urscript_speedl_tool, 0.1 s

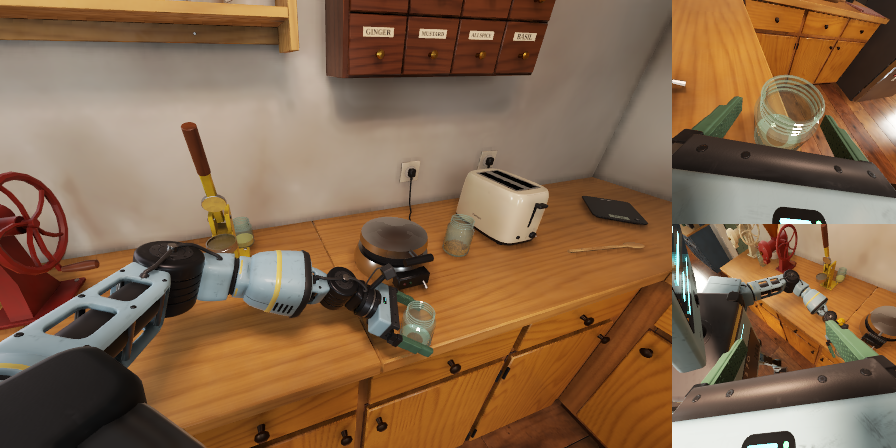R 207 -27 122, -78 56 28, 32 -1 95, 110. L 187 501 409, 89 44 -10, -11 -1 -99, 110. Camera 1455, 0 51 86, 100 0 0

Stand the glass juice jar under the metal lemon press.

speedl(in_tool([0.000, 0.000, 0.000, 0.00, 0.00, 0.00]), a=5) # right
rq_move(0) # right
speedl(in_tool([0.000, 0.000, -0.001, 0.00, 0.00, 0.00]), a=5) # left
rq_move(93) # left
